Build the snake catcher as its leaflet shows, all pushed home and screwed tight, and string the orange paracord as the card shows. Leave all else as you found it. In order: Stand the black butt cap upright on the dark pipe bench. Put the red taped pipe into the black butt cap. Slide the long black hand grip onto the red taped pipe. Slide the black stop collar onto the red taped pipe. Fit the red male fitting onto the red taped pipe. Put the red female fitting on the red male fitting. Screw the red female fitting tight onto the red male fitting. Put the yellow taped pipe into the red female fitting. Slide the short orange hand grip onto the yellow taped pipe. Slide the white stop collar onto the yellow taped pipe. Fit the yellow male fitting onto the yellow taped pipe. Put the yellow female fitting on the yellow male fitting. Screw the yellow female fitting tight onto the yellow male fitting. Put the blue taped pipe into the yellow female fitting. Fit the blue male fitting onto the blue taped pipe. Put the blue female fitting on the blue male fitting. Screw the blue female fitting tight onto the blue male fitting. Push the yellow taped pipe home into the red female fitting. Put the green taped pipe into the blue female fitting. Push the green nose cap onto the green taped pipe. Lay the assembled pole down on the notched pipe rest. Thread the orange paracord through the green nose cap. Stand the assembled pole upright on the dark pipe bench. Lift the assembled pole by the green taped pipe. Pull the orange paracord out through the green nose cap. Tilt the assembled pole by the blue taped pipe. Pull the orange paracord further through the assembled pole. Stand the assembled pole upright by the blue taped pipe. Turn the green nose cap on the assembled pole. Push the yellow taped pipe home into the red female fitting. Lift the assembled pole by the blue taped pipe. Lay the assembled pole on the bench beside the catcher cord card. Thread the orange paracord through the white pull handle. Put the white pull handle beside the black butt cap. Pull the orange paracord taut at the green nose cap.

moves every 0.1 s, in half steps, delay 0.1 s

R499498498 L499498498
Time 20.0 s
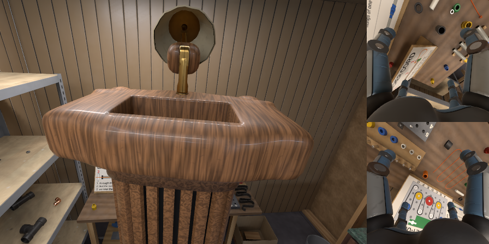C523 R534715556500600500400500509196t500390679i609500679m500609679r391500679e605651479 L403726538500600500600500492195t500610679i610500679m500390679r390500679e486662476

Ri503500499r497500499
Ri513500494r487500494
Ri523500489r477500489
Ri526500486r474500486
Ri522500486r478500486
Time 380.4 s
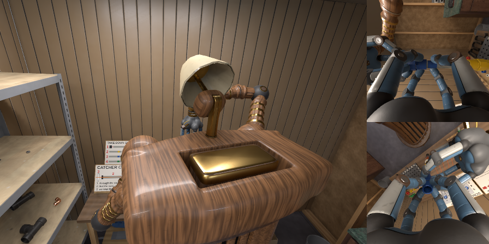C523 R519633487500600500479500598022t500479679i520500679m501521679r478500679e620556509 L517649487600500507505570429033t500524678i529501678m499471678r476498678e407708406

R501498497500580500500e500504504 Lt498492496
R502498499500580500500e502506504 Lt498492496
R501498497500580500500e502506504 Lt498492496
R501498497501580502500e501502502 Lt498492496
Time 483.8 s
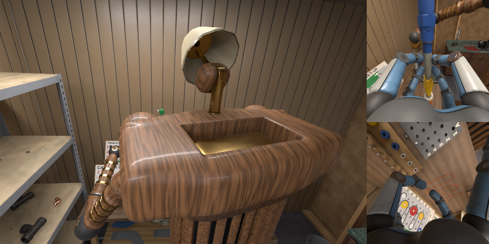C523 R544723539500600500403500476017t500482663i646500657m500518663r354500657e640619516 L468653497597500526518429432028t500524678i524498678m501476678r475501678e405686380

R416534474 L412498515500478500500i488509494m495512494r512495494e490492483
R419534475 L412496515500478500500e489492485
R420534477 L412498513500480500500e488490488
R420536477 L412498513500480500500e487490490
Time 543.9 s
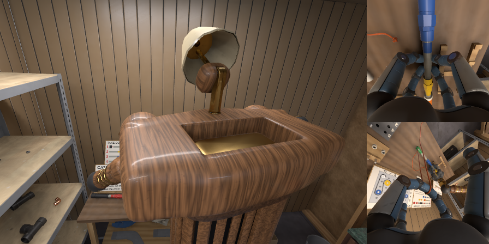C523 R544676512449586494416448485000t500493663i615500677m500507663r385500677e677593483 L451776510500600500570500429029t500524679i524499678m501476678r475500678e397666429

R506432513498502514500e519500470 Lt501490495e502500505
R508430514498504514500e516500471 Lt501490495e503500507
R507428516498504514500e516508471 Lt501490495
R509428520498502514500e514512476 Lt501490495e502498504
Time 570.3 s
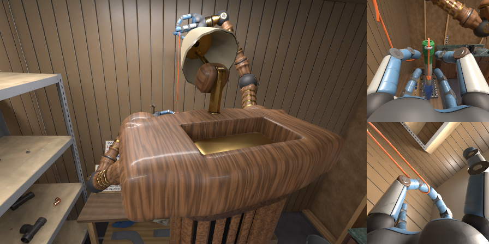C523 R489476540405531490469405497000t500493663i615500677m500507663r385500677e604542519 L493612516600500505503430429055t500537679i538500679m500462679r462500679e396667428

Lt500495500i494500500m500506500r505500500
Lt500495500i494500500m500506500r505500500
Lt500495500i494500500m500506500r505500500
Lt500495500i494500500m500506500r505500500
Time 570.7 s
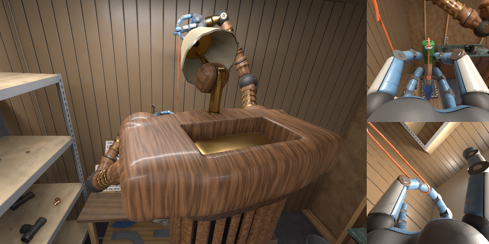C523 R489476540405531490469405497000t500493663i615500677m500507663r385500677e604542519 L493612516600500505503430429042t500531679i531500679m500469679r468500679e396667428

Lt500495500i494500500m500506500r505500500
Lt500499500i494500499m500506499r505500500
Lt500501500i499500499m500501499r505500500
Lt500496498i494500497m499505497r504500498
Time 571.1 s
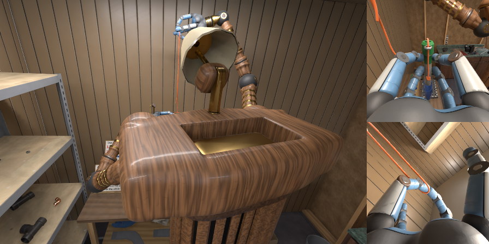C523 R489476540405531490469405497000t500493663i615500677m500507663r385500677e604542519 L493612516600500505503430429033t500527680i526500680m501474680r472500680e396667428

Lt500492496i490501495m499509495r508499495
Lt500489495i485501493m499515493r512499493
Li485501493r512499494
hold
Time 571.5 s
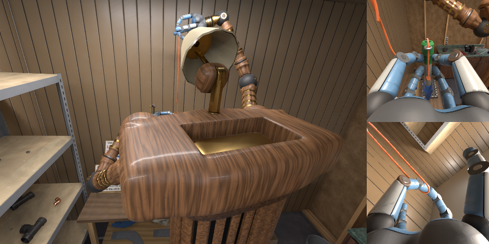C523 R489476540405531490469405497000t500493663i615500677m500507663r385500677e604542519 L493612516600500505503430429030t500525678i524499679m501476678r475501678e396667428

Li487503494
L500498496498500501500
Lt500491496i488504494m497512495r510498495
L501500497
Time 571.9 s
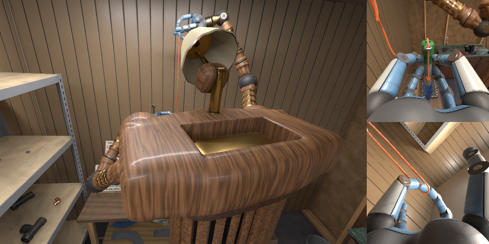C523 R489476540405531490469405497000t500493663i615500677m500507663r385500677e604542519 L493612516600500505503429429028t500525678i523498678m502477678r475501678e396667428

R500494496
R500490496e493492503 Le506496499
R500486496e495488504 Le507494497
R502482495e495484504 Li488505494m496512494r510497495e506490495
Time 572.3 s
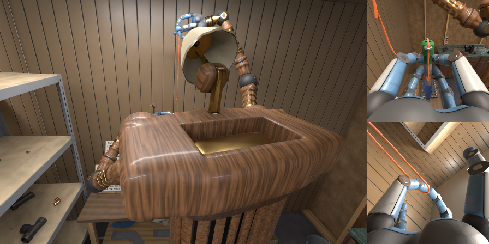C523 R489475540405531490469405497000t500493663i615500677m500507663r385500677e604541519 L494612516600500505504429430028t500525678i523498678m502477678r475501678e397666427

R502478495e493482503 Le506488495
R502472495e493476503 Le508486494
R500470496e493472503 Le510484493
R500466496e495468502 L501500497500500500500e511482491
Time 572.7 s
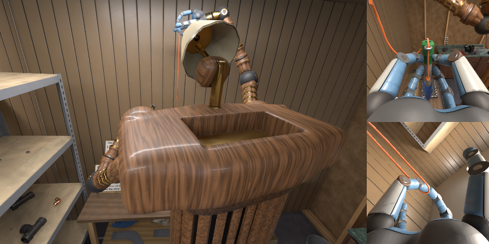C523 R489470540405531490469405497000t500493663i615500677m500507663r385500677e604536519 L494612516600500505503429430028t500525678i523499678m502477678r475501678e398664425

R500464496e495466502 Li488506494m495512494r510496495e511480491
R500460496e493464503 L500500496e513478490
R500458496e493462503 Le513476490
R502458495e495460502 Le511474491
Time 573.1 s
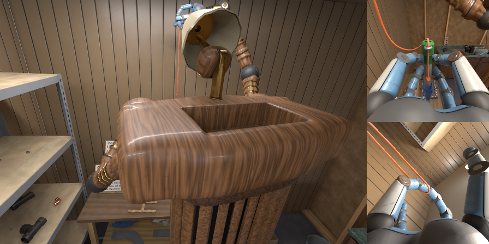C523 R489462540405531490469405497000t500493663i615500677m500507663r385500677e604528519 L494612516600500505503429429028t500525678i523499678m502477678r475501678e401661422

R503458497e492460501 Le512474492
R501456497e490460502 L501500497e513474494
R500454496e490458502 Li488507494e513472494
R500456496e492458501 Le512470492
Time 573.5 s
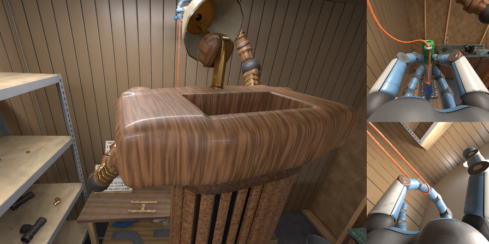C523 R489453540405531490469405497000t500493663i615500677m500507663r385500677e604519519 L493612516600500505503429429028t500525678i524499679m502477678r475501678e405656419

R500456496e495460502 Le512470492
R500458496e495462502 Le512470492
R501460493e495464502 Li487507494m494511495r510495496e511468495
R500464496e495466504 Le511468495
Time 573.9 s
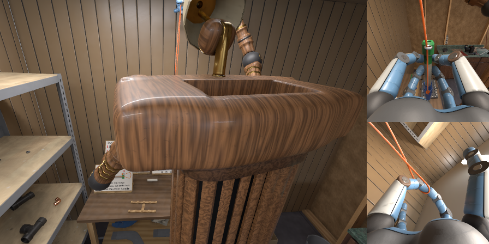C523 R489442540405531490469405497000t500493663i615500677m500507663r385500677e604507519 L493612516600500505503429429028t500525678i524500679m502477678r475501678e409649415

R501466497e495468504 L501498497e509470496
R501468497e495472502 Le508472499
R500472496e495474502 Le504476500
R499476494e495480502 Le503480501
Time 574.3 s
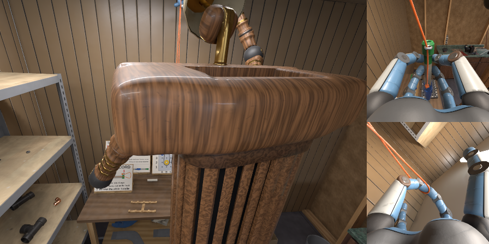C523 R489436540405531490469405497000t500493663i615500677m500507663r385500677e604502519 L494612516600500505503429430029t500525678i524500679m501477679r475501678e411645413

R502480495e493484503 Le503484503
R500484496e492488501
R500488496e492492501
Re493496503
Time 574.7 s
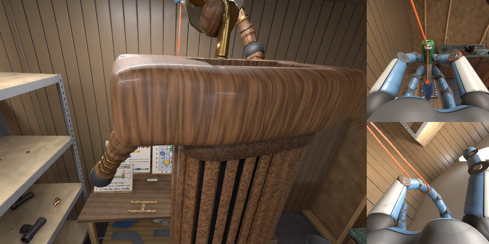C523 R489432540405531490469405497000t500493663i615500677m500507663r385500677e604498519 L493612516600500505503429430029t500525678i524500679m501477679r475501678e412642412

hold
hold
hold
Li487508493m493511494
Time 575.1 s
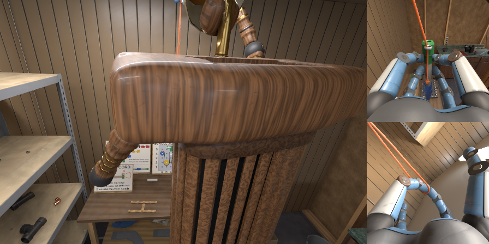C523 R489431540405531490469405497000t500493663i615500677m500507663r385500677e604497519 L494612516600500505503429430029t500525678i524500679m501477679r475501678e412641412

hold
hold
hold
R500502496
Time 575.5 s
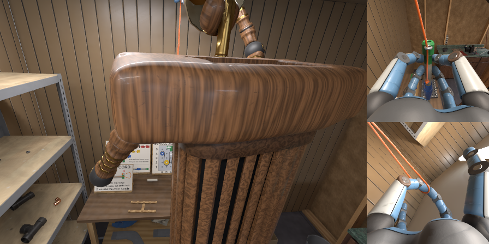C523 R489431540405531490469405497000t500493663i615500677m500507663r385500677e604497519 L494612516600500505503429430029t500525679i524500679m501477678r475501678e412641412

R500506496
R500512496
R501518493
R501524493 L500496496
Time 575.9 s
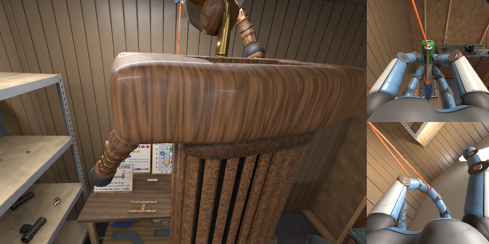C523 R489433540405531490469405497000t500493663i615500677m500507663r385500677e605498520 L493612516600500505503429430029t500525679i524500679m501477678r475501678e412641412

R501530493
R500540491e514532511 L501494497
R500546491e516538512 L501492497
R501552493e515544515 L500490496
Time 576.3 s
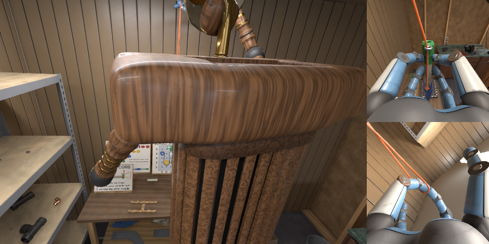C523 R489441540405531490469405497000t500493663i615500677m500507663r385500677e610507522 L494612516600500505504429430029t500525678i523500679m501477678r475501678e412641412

R500558491e515550515 L500490496t501490495i488508494m493511495r511495494
R500564491e517554514 L500492496
R500566491e516552512 L500492496
R500564489e516550511 L500492496
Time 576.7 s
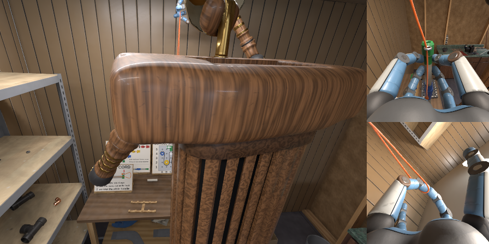C523 R489453539405530490470405497000t500493663i615500677m500507663r385500677e614515524 L494611516600500505504429430029t500525678i523499679m500476679r475501678e412641413

R499560492e513550510
R499554492e510546509 L498496496
R499548492e510542507
R500542491
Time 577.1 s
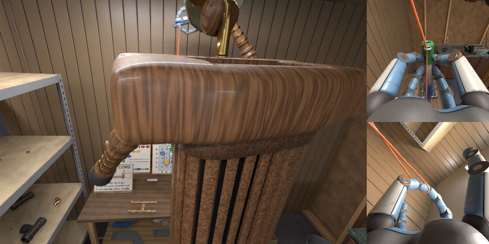C523 R488467538405530490470405497000t500493663i615500677m500507663r385500677e619526526 L494610516600500505504429430029t500525678i523499679m500476679r475501678e411641413

R501534493
R499526494
R499520494 Li488508494m494512494r511494494
R499512494
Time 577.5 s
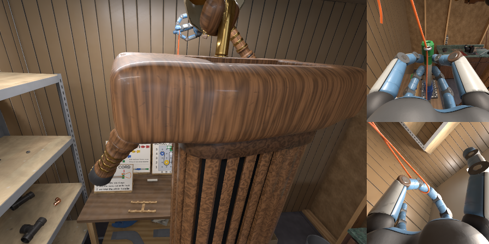C523 R488475538405530490470405497000t500493663i615500677m500507663r385500677e621532526 L494610516600500505504429430029t500525678i523499679m500476679r475501678e411641413

R499506494
hold
hold
hold
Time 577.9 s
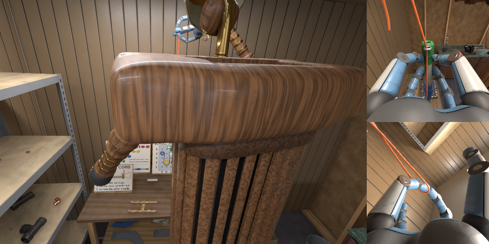C523 R489477537405531490469405497000t500493663i615500677m500507663r385500677e621534526 L493610516600500505504429430029t500525678i523499679m500476679r475500678e411641413

hold
hold
hold
hold
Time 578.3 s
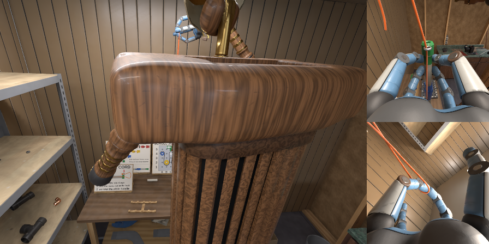C523 R488477537405531490469405497000t500493663i615500677m500507663r385500677e621534526 L493610516600500505504429430029t500525678i523499679m500476679r475500678e411641413

hold
hold
hold
hold
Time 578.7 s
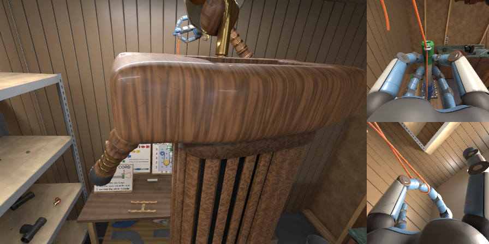C523 R488477537405531490469405497000t500493663i615500677m500507663r385500677e621534526 L493610516600500505504429430029t500525678i523499679m500476679r475500678e411641413

hold
hold
Lr511493495
hold
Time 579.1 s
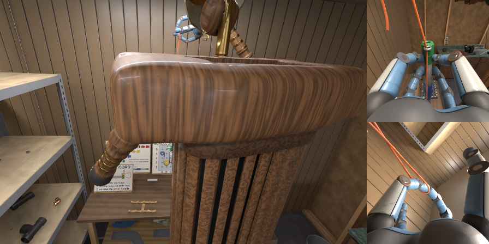C523 R488477537405531490469405497000t500493663i615500677m500507663r385500677e621534526 L493610516600500505504429430029t500525678i523499679m500476679r475500678e411641413

hold
hold
hold
hold
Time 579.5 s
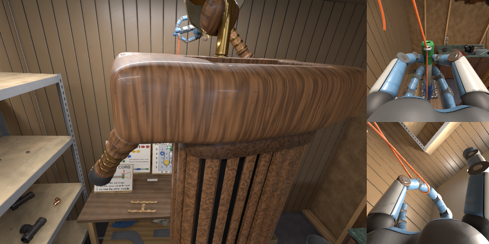C523 R488477537405531490469405497000t500493663i615500677m500507663r385500677e621534526 L493610516600500505504429430029t500525678i523499679m500476679r474500678e411641413

hold
hold
hold
hold
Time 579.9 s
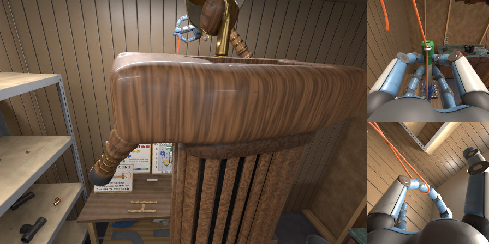C523 R488477537405531490469405497000t500493663i615500677m500507663r385500677e621534526 L493610516600500505504429430029t500525678i523499679m500476679r474500678e411641413

hold
hold
hold
hold
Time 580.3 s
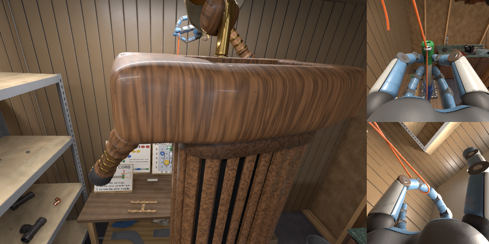C523 R488477537405531490469405497000t500493663i615500677m500507663r385500677e621534526 L493610516600500505504429430029t500525678i523499679m500476679r474500678e411641413

hold
hold
hold
hold
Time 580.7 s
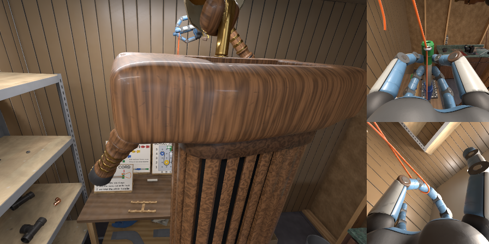C523 R488477537405531490469405497000t500493663i615500677m500507663r385500677e621534526 L493610516600500505504429430029t500525678i523499679m500476679r474500678e411641413

hold
hold
hold
hold
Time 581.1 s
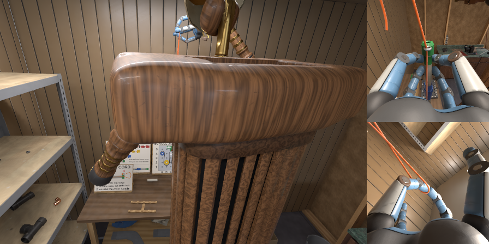C523 R488477537405531490469405497000t500493663i615500677m500507663r385500677e621534526 L493610516600500505504429430029t500525678i523499679m500476679r474500678e411641413

hold
Lm495513493
hold
hold
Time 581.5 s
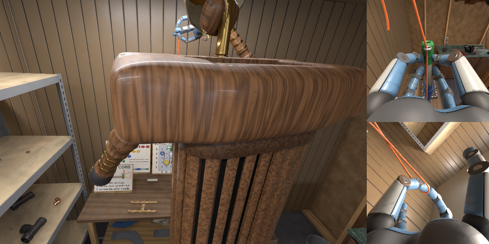C523 R488477537405531490469405497000t500493663i615500677m500507663r385500677e621534526 L493610516600500505504429430029t500525678i523499679m500476679r474500678e411641413

R505498496
R507496497
R515492500 L501498493
R523488503e507496497 L502498490
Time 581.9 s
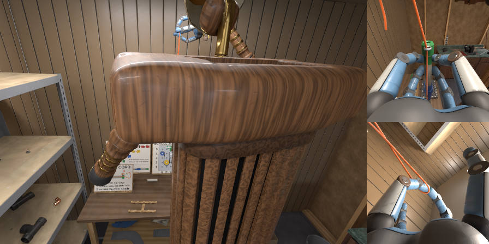C523 R489477538405531490469405497000t500493663i615500677m500507663r385500677e622534526 L493610516600500505504429430029t500525678i523499679m500476678r474500678e411641413

R531484506502502499500 L502498490
R539482509 L501496488
R547478512500502500500 L501496487
R551476517e515498493 L501498487
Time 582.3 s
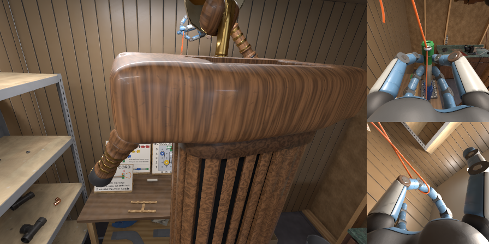C523 R496474540405531491469405497000t500493663i615500677m500507663r385500677e625533525 L494610514600500505504429430029t500525678i523499679m500476678r474500678e412641412

R559472520500502500500e521490488 L500498485
R567470523500504500500e521490488 L500498485
R574466524500504500500e519488489 L501498482
R579462526e522482486 L502498479
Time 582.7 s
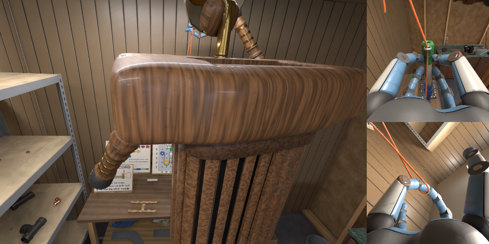C523 R509469545405531493469405498000t500493663i615500677m500507663r385500677e630531522 L494610512600500505504429430029t500525678i523499679m500476678r474500678e413643410

R582462527500504500500 L502498479
R582462527 L500496480
R582462527502504499500 L500496480
R580462528502504499500e513470485 L498498481
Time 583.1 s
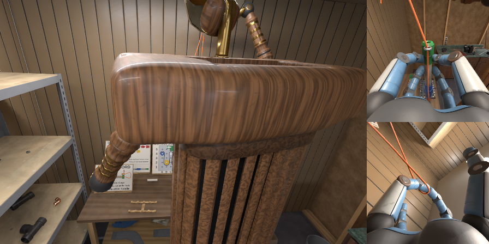C523 R531460553405530495470405498000t500493663i615500677m500507663r385500677e637526518 L494610508600500505504429430029t500525678i523499679m500476678r474500678e415645406

R578462529500504500500e514466483 L498498481
R577462525500504500500e509464485 L500498480
R574466524501504497500e504466485 L500498480i489508494m494513494r512494494
R566468521501504497500e499464487 L498498481
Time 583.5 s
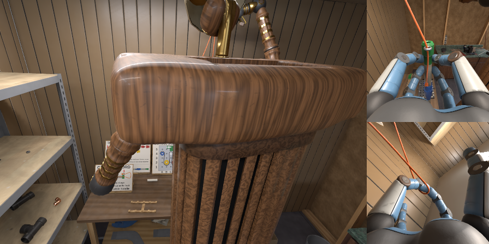C523 R547453560405530498470405499000t500493663i615500677m500507663r385500677e640521514 L495610505600500505504429430029t500525678i523499679m500476678r474500678e416646403

R556470519500504500500e496468491 L497498484
R549474516500504500500e496470491 L498498486
R541478513e494470492 L499498487
R535480509 L500498489
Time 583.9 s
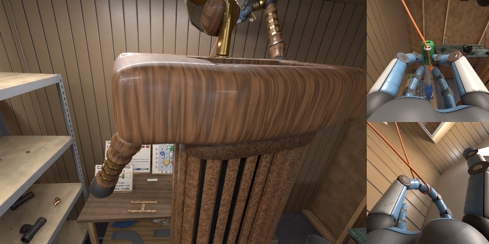C523 R561447565405530500470405500000t500493663i615500677m500507663r385500677e641514511 L495610503600500505504429430029t500524678i523499678m500476679r475500678e417647401

R527484507500502500500 L500496489
R519488504 L498496490
R513492499502502499500
R505494498
